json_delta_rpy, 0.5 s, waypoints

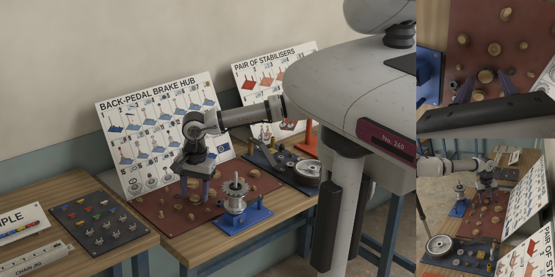R 744 52 24, 0 0 -100, 82 58 0, 53. Camera -443 791 948, 74 -49 -47, -55 -84 1

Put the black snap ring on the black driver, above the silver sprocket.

{"arm": {"position": {"x": -0.1, "y": 0.0, "z": -1.2}, "rotation": {"roll": -0.1, "pitch": 0.3, "yaw": 0.0}, "grip": 0.32}}
